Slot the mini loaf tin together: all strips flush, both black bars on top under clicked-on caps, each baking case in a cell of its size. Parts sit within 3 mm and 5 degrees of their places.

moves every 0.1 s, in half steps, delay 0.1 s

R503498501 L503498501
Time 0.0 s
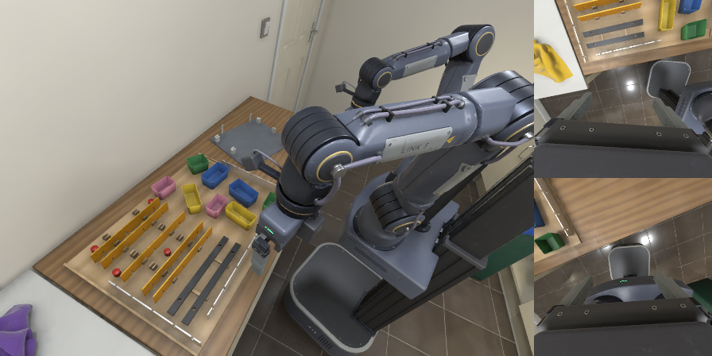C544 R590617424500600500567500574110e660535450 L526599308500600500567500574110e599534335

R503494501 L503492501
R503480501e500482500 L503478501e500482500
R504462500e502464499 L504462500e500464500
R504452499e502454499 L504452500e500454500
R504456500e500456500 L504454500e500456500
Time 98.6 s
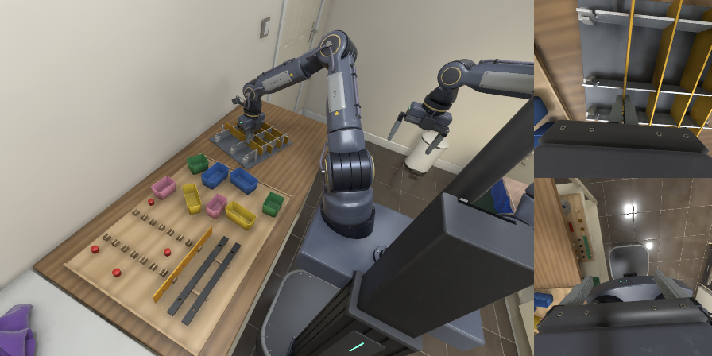C544 R636605412500600500590500457110e681524352 L509661467500600499569500573002e563553439

L501520497
L501518497
L501514497
L501506497
hold
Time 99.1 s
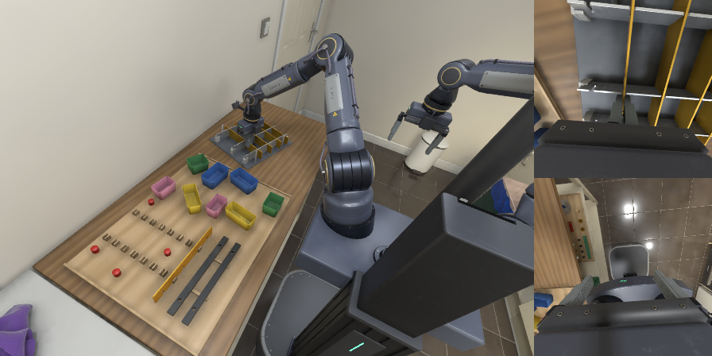C544 R636605412500600500590500457110e681524352 L509666467500600500569500573002e562556441

hold
L501502497500500500514
hold
hold
hold
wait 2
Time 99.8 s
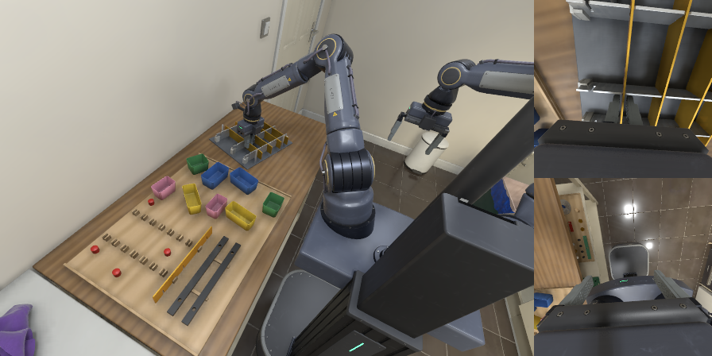C544 R636605412500600500590500457110e681524352 L509667467500600500569500573016e562556441

L500488496
L499474498
L499450498e513476484
L500420496500504500500e520460473
L496416472500512500500
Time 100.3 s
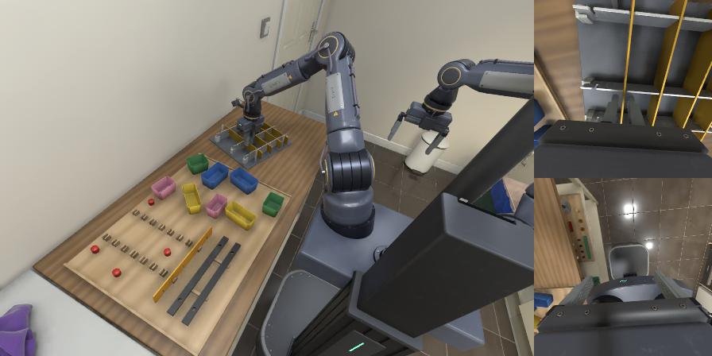C544 R636605412500600500590500457110e681524352 L509660467500600500569500572016e564551438

L484438435500522500500
L473466405500528500500
L469484390500528500500
L471496387500528500500
L471498387500528500500e464472449
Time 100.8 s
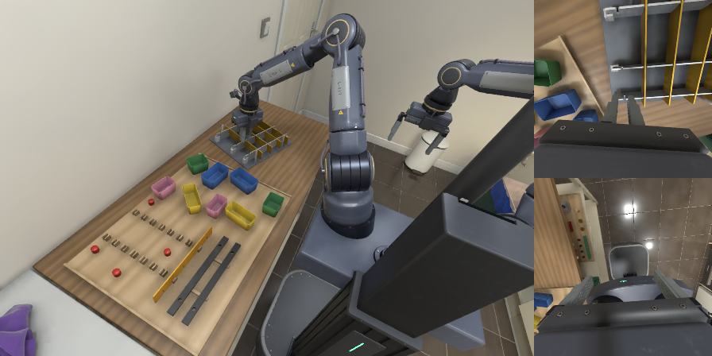C544 R636605412500600500590500457110e681524352 L504648447500600500582500557016e558538423

L470498385500528500500e464478449
L468498386500528500500e464480449
L468498386500528500500e464484449
L469498390498528501500e467488457
L471498387498528501500e469492463
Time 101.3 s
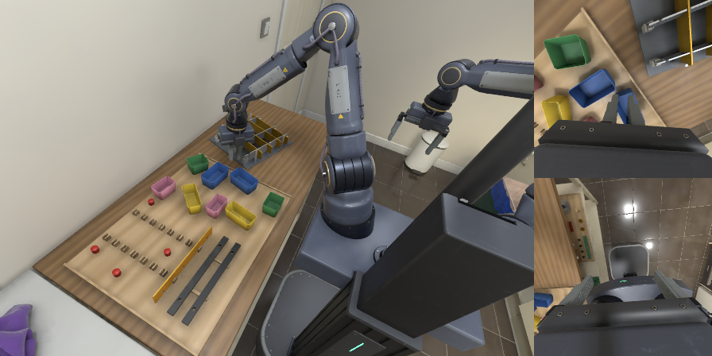C544 R636605412500600500590500457110e681524352 L496648420501600500593499536016e550534412

L471498387501528502500e468498471
L470500385501528502500e466504478
L470500385500528500500
L469498390500528500500
L468498386498528501500
